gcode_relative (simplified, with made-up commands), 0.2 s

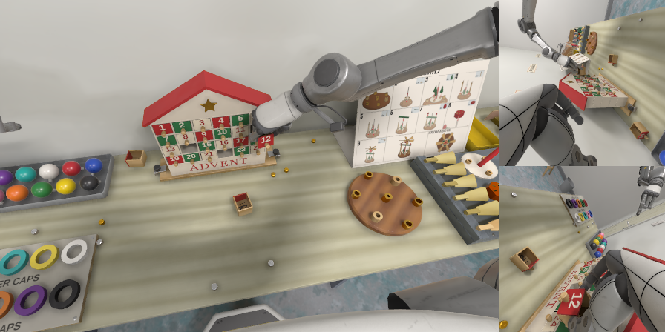R 560 -134 194, 40 6 -91, -14 99 0, 25, tips 14 21 134, 17 77 135, 7 48 68, -11 46 60. L 537 398 340, 68 -10 -72, 12 99 -3, 34, tips 13 -16 134, 16 -85 136, 7 -47 80, -11 -43 71. Base. Camera 128 -12 659, 59 -11 -80, -18 -98 0

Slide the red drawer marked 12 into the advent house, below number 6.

T1 G91 G1 X1.4 Y0.4 Z0.6 A0.3 B-1.5 C-1.6 S10.0
T2 G91 G1 X0.0 Y0.0 Z0.0 A0.0 B0.0 C0.0 S34.6
